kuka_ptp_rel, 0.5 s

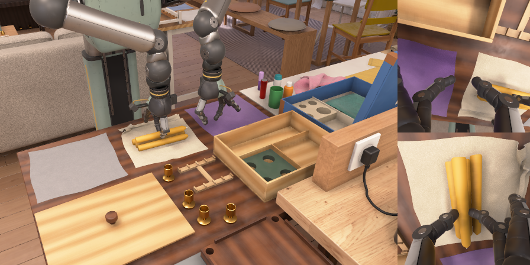R joints 105 18 -117 101 -65 15 -1, 487 -68 849, -9 2 -100, -99 13 9, 15, tips 0 -17 145, 23 82 144, 0 15 146, -23 82 144. L joints 115 13 -127 91 -58 23 -99, 565 83 890, 0 -1 -100, 7 -100 1, 28, tips 0 23 145, 23 -102 129, 0 -22 147, -23 -103 129. Torso joints 676. Base. Camera 1393 -515 1505, -70 46 -55, 55 83 0

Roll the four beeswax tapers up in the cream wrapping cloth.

R: PTP_REL {A1 -0.58, A2 -0.13, A3 -0.31, A4 -0.50, A5 0.31, A6 -0.41, A7 -0.35}
R: GRIP(0.3)
L: GRIP(27.8)
